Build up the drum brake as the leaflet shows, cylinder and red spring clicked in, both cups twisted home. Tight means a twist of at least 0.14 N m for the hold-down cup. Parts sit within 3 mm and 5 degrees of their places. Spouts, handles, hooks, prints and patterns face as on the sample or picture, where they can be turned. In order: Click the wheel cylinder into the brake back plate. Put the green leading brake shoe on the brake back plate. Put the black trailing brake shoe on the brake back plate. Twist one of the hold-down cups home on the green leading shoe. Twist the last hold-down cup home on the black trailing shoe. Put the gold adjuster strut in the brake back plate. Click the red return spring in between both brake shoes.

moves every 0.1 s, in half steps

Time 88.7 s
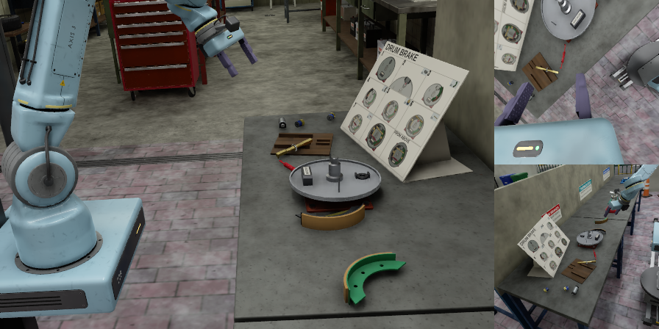C524 R489573545547586481442514420072e427497490

hold
B500502504
B500508515
B500517531
B501525545
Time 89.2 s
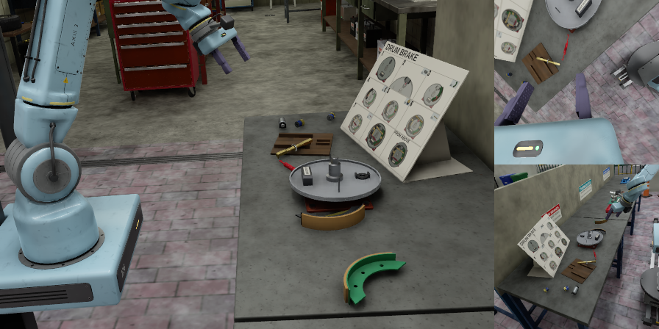C524 R484573556548586484447515416072e426497495

B502531556
B503536565
B505539571
B507539572
B509537569
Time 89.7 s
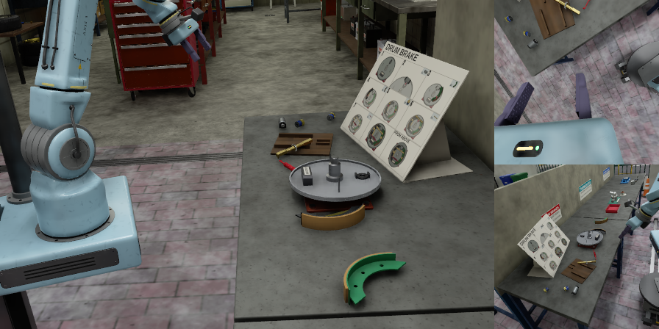C524 R459573599551586497470514406072e419497524

B511534565
B510529556
B509522544
B506512529
B502504514
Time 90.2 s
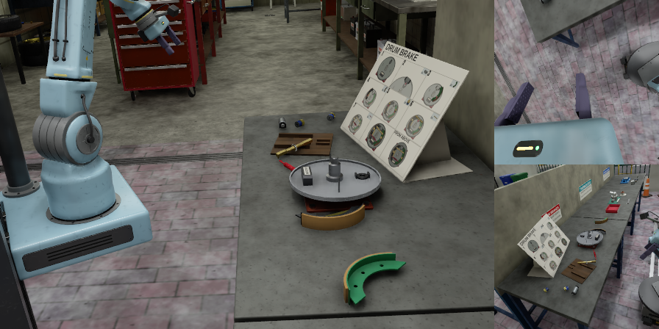C524 R440573624551586505486514402072e412497545

hold
hold
hold
hold
hold
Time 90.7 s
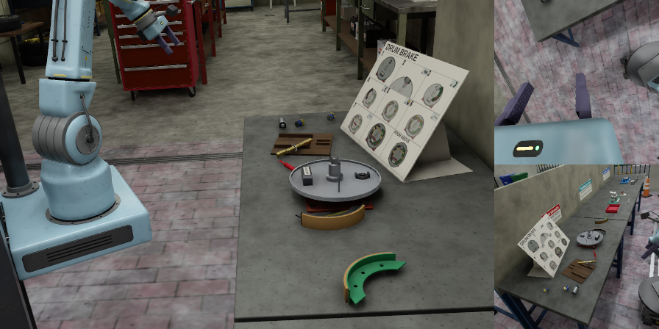C524 R440573623551586506486514402072e412497545

R514506505510504510463
R528512512523506521500
R541514512528508524500
R542516514528512524500
R546518516528514524500
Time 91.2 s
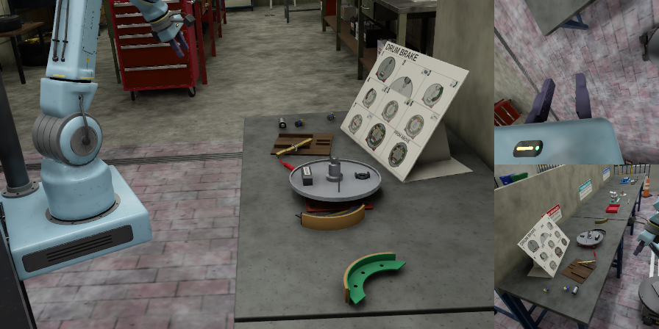C524 R449577626535592520474530408035e417497542

R555520517526516523500
R563522519525520521500
R569526519524522520500
R576530519522526516500
R583532519521530515500
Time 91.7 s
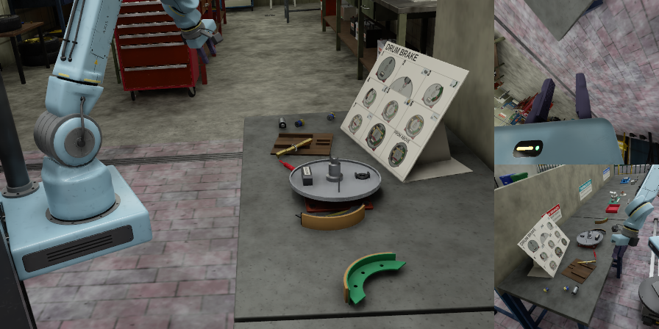C524 R467584632524591535449542425035e429501544

R587536521518532511500
R589540520514534509500
R589544520513534508500
R589546520511536509500
R587550518511536509500
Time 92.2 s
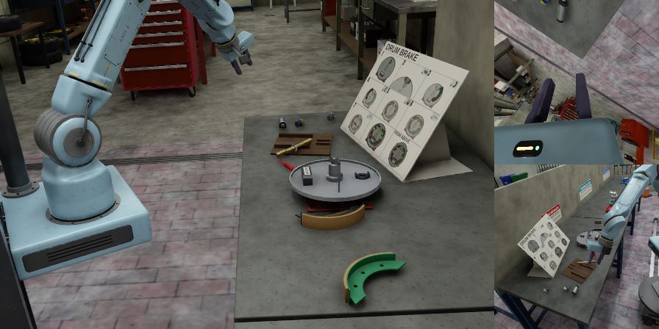C524 R491596637527589538424544451035e442511553

R584554520510534507500
R580558518508534511500
R571560520508534514500
R565564517507532520500
R553566518505528524500
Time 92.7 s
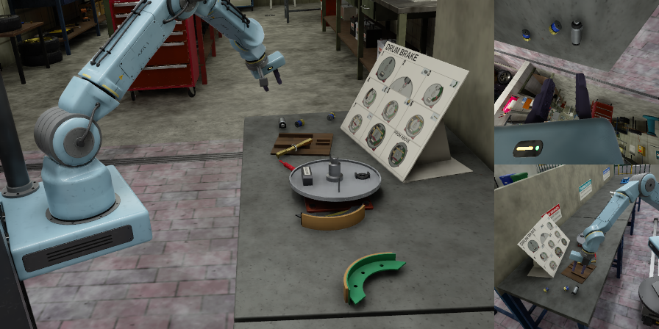C524 R511612643526590535408534481035e456527563

R542564514504524526500
R529562513504522529500
R518558511502518530500
R508556511501516532500
R504548509502512526500
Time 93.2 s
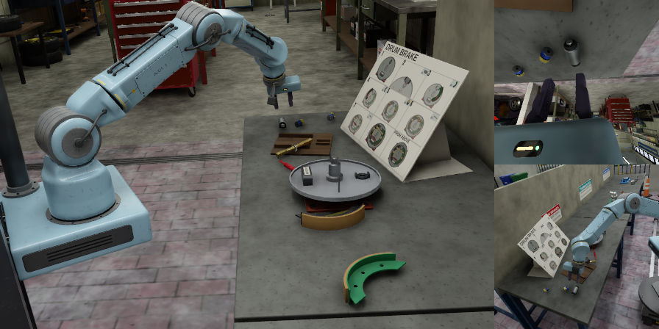C524 R516628646506594533400507499035e468547568

R502536506503508520500
R500520503501504512500
R498508501
hold
hold
hold
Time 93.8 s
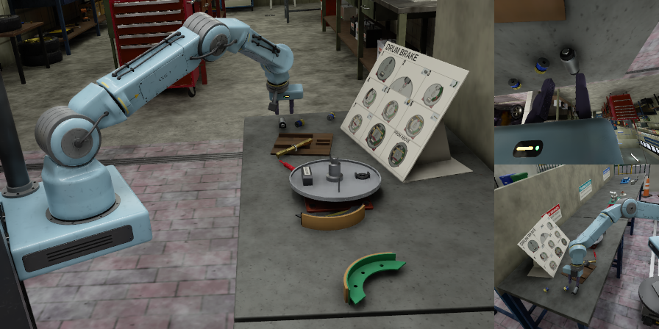C524 R517632647500594534400500502035e471553568

R494518505
R489536508498498501500
R490544507
R496536505
R502524503
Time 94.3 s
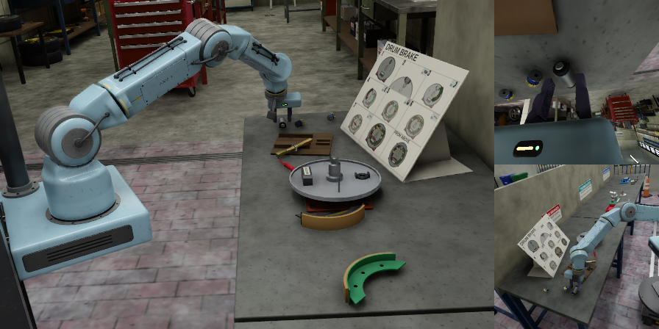C524 R515640648499594533400499501035e472558570

R504514502499500498465
R506506501
hold
hold
R503482498502502496500
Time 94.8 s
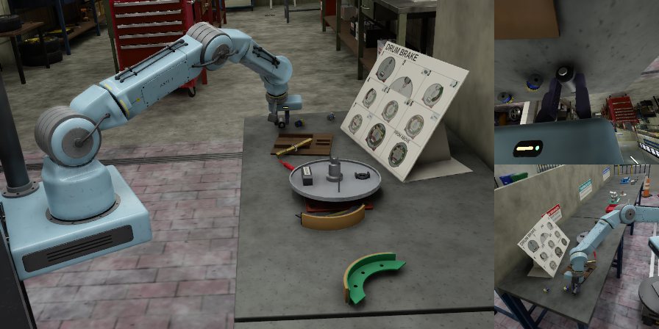C524 R516642649500595533400500501024e472560571

R505460494503502490500
R511434477504504482500
R518426457504504475500
R528428433503504473500
R532440418498504474500
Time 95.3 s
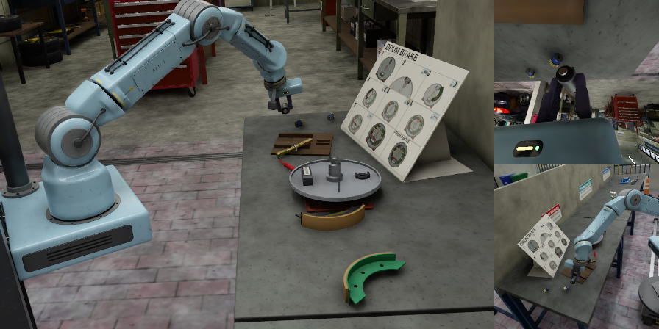C524 R519628642515592535401515504023e467541564

R535452405497506475500
R533460402495504479500
R534468401493504483500
R535474398492504486500
R535480398492504489500
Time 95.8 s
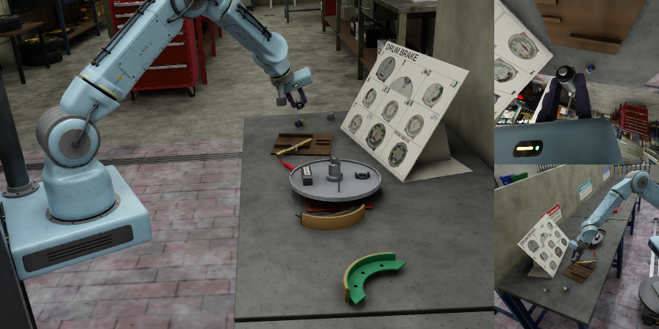C524 R529616613536588530407536507023e462525551

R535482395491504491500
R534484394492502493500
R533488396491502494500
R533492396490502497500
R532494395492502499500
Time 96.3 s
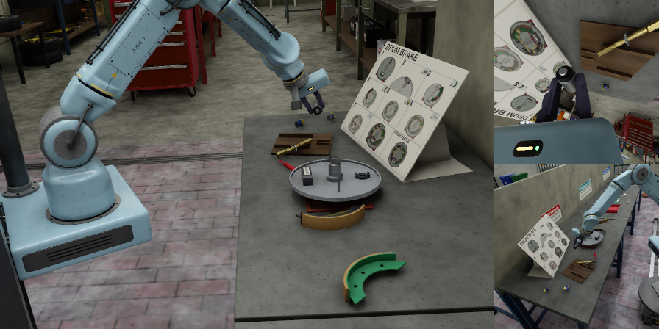C524 R539613585542588522409542506023e463519537

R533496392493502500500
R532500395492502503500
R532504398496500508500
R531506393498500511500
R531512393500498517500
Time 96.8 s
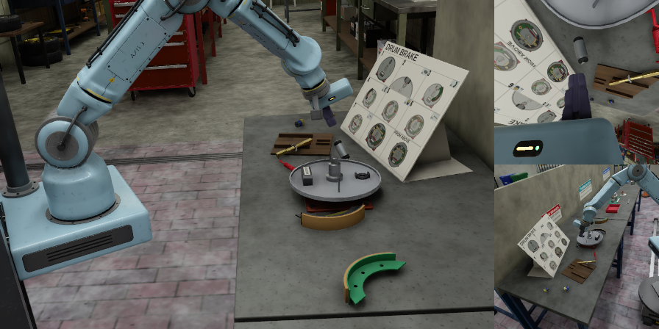C524 R548613556538591517407537504000e468519518

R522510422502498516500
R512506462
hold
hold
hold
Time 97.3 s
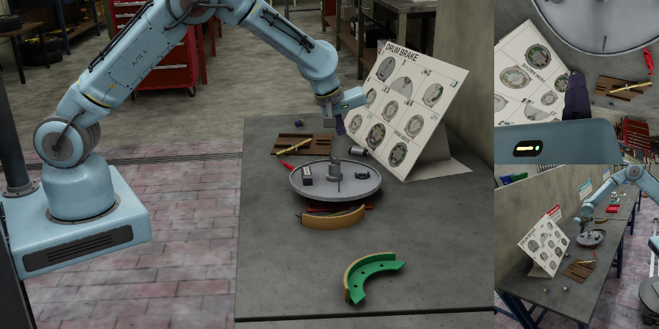C524 R551614546531593518405531504000e472522509

hold
R505498521503506498540
R513498542509514496540
R517502567515522497540
R522508581519528499540
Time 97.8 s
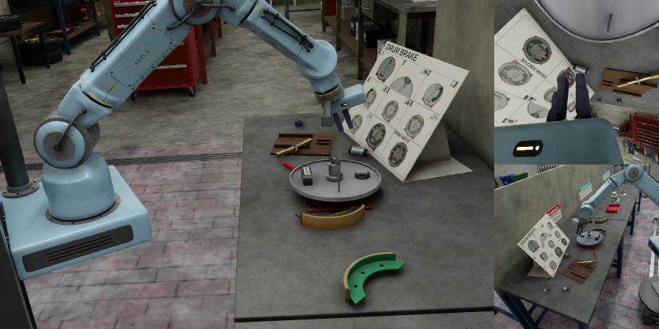C524 R553614554535591521406532515019e473524514

R522518588524530502540
R521530584526528506533
R520538575526526508500
R516546570527522510500
R514550554529518513500
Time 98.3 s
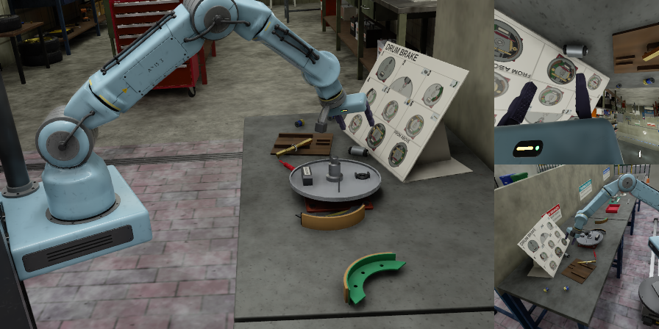C524 R558623576535588533412519544066e480535525

R512552541529516516500
R509546526525512514500
R505534516519506509500
R505518506511502505500
R501508502
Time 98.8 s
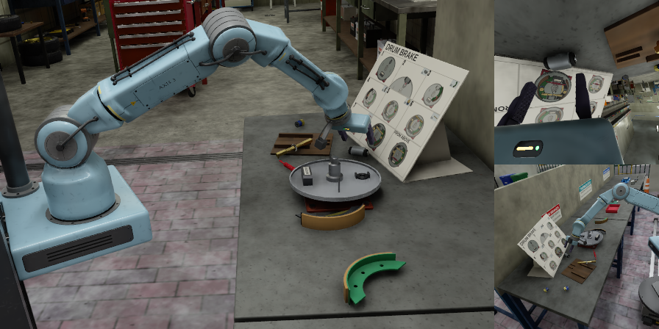C524 R561633583530583546416500554066e488547521

hold
hold
hold
R498516511500502500500
R498534521
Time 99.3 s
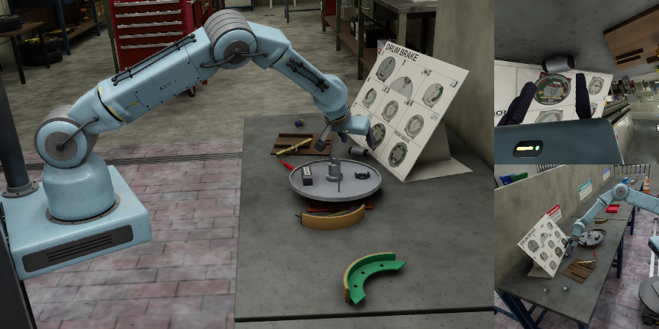C524 R560636585530583546416500555066e488548521

R501538522
R504530509
R504520505
R499514506
R496506505
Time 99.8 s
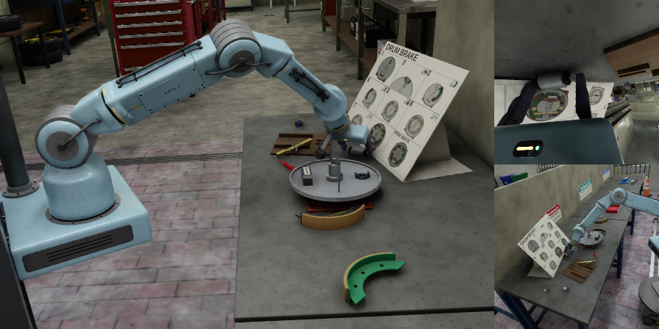C524 R561642587530583546416500555066e490553524

R492504506
R493506508
R493508508
R496506505501500502500
hold
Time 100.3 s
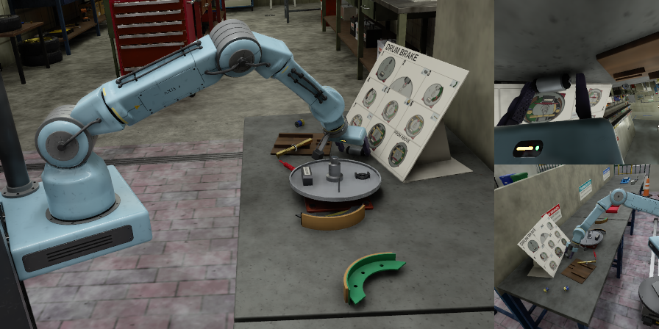C524 R559643589530583546417499555066e490553525

hold
R500500500500500500460
R500500500500500500460
R498500501500500500460
R498500501500500500490
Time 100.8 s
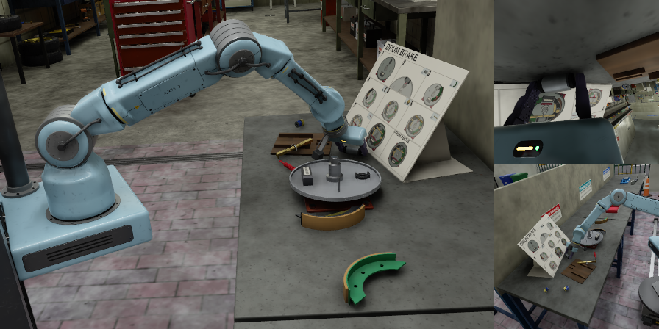C524 R559643589530583546417499555058e490553525

R500500500500500500490
R500500500500500500490
hold
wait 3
R500490500495496496500
R500482497488494494500
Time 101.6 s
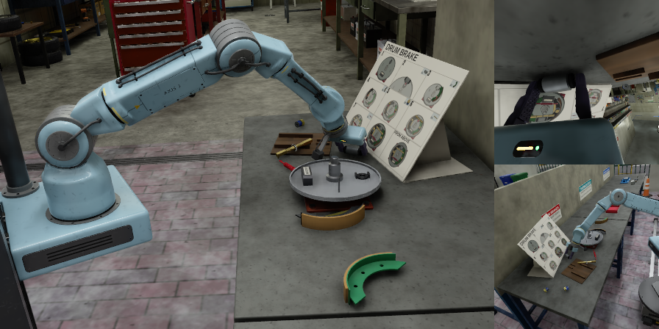C524 R559643589530584546416501554058e490553526

R499480496477490489500
R500484493471486487500
R499488491468484486500
R498490487469484488500
R496492488469484488500
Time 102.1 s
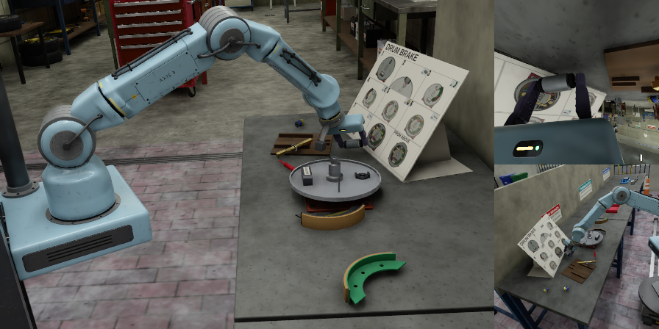C524 R559639586535589528411522540058e484546537

R496494488467484489500
R496494488467484489500
R498492487469484491500
R497494485467484492500
R497496485465484493500
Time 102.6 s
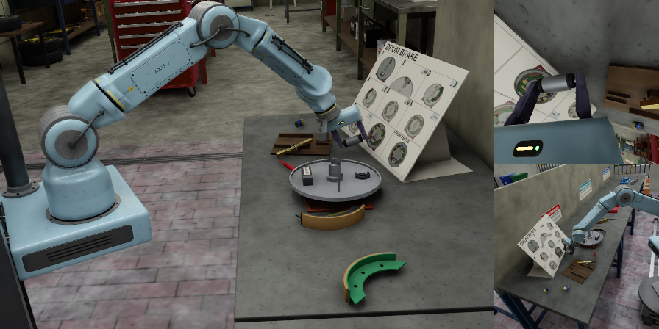C524 R558638582541591506410539517058e478543549

R495496486466484495500
R495496486468484496500
R497498485466484495500
R497498485466484498500
R495496486466484498500
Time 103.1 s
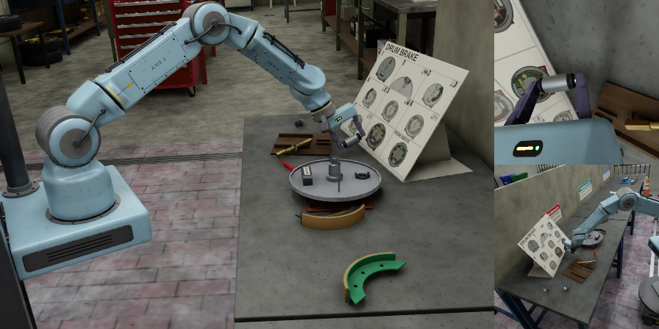C524 R557637578545588485411544489058e473545560

R497496485466484498500
R495496486466484500500
R495498486466486500500
R495498486466486500500
R495498486467486502500
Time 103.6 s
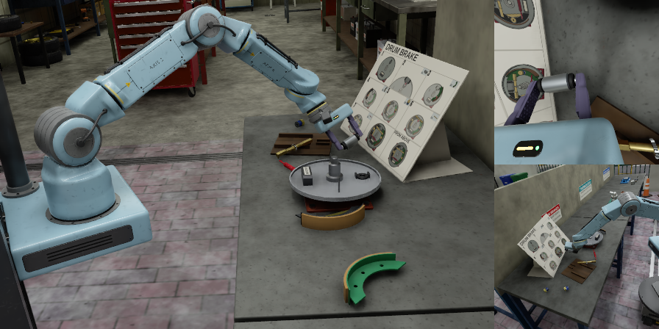C524 R556637574549580464414536463058e469548568

R495498484465488503500
R495498486465488503500
R495496486465488506500
R495498486465490506500
R495500486465490506500
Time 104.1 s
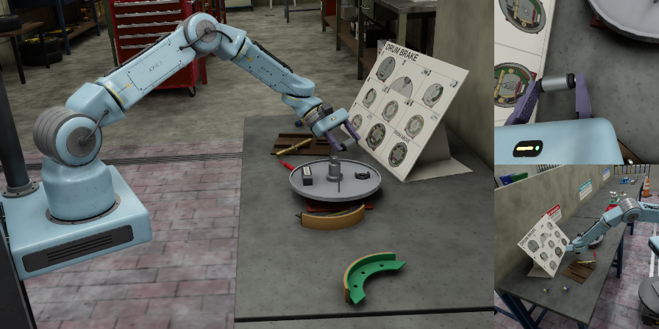C524 R555636570551567446419517445058e466554575

R495500489468490506500
R497504490472492506500
R498510494479494505500
R499508498487496502500
R499502498
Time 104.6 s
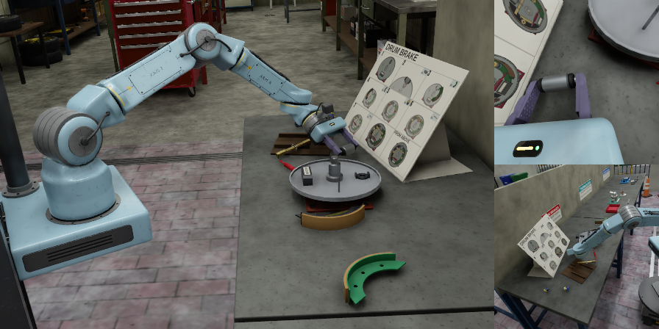C524 R554637568552556435422499437058e465561580

R500502500
hold
hold
hold
R500508500
R499518498
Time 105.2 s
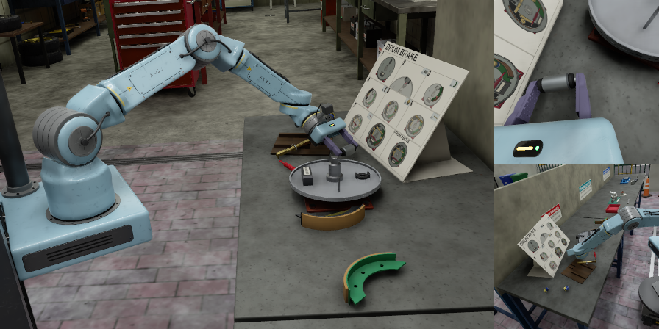C524 R554638568552555435422499437058e465562580

R500520500
R500514500502500499500
R500508500
hold
hold
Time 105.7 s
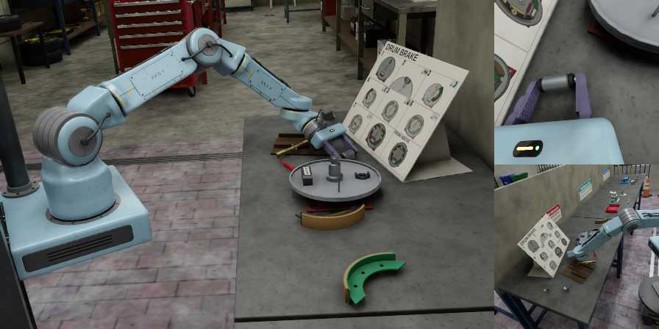C524 R554642568552556436422500437058e466564580

hold
R500500500500500500510
hold
hold
hold
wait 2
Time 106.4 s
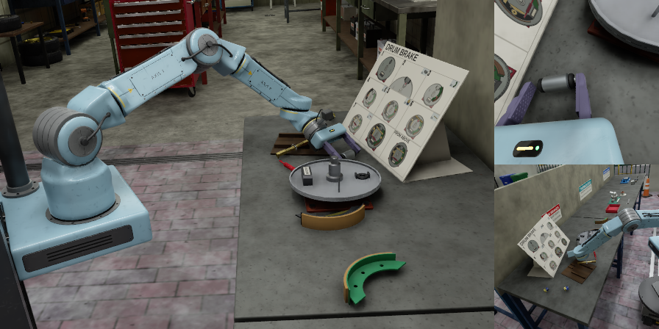C524 R554642568552556436422500437068e466564580

R496494498
R495486496
R495468496
R499458498503502500500
R500468500512506496500
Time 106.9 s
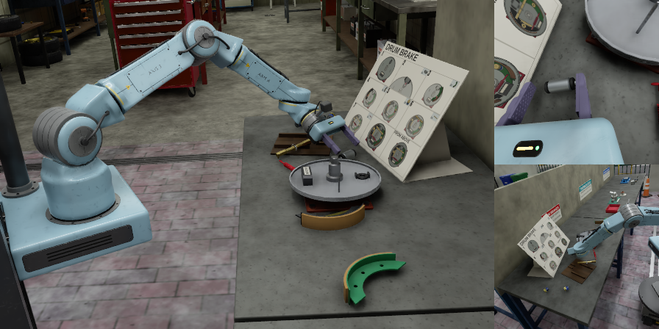C524 R553635567552557436422501438068e464559580

R501486502524512492500
R500496503532514489500
R500496503535516490471
R498496501533516491500
R500496503531516492500
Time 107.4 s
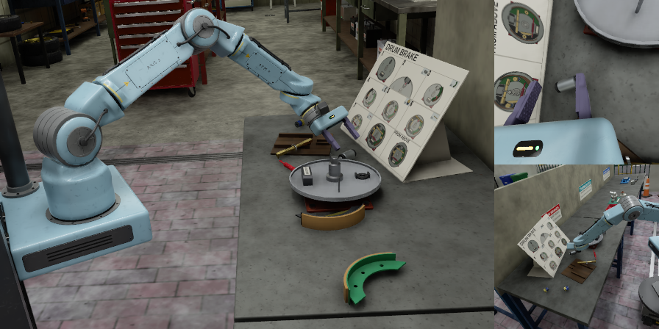C524 R553634568549569447415525453052e465551574

R500496503531518492500
R500496503531518492500
R500498503531518495500
R502496503531518495500
R501496502531518495500
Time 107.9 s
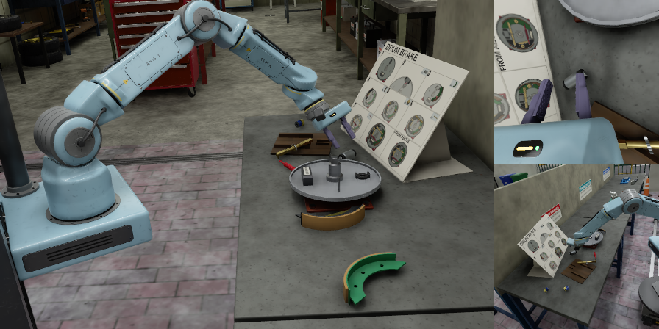C524 R553633569546580461411540478039e467545568

R500496503529520496500
R500496503530522498500
R501496504530520498500
R501494504530520498500
R501496504529522499500
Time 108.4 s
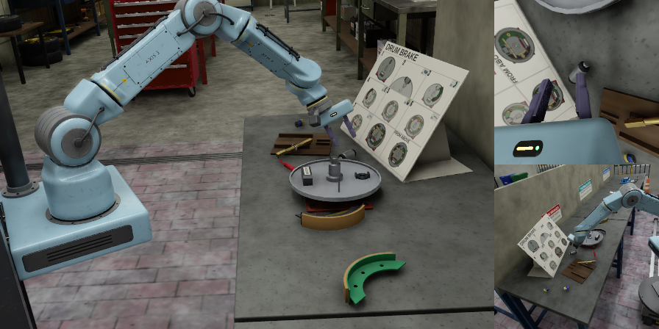C524 R553632570542588476411545508039e469540560

R501498502528522502500
R501496504528522502500
R501494504528522502500
R501496504530522503500
R502496503528524504500
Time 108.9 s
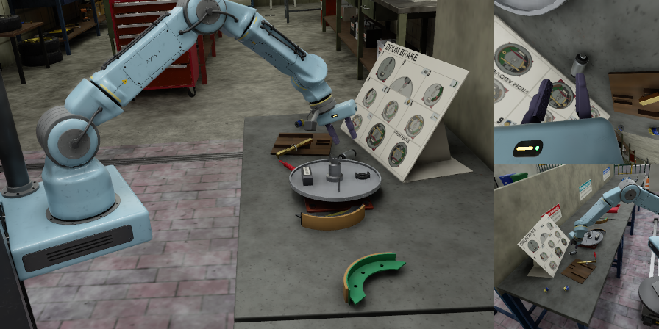C524 R553630571536593492415536538039e472536552

R502496503528524504500
R502498506528522504500
R502498503526522506500
R504498505526522508500
R503498508526524508500
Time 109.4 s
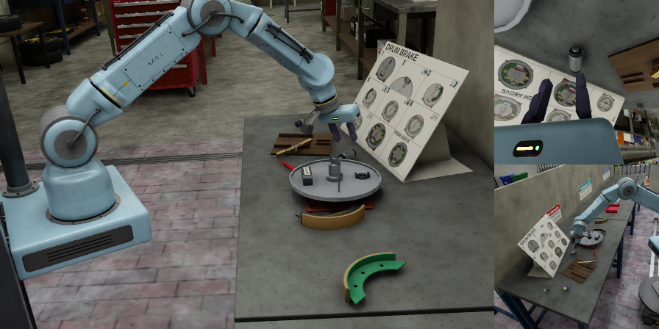C524 R554630572531595508425519563039e475535543

R504500505526524508500
R502504506526522508500
R502508503521518509500
R502510503516514508500
R502506503508508504500
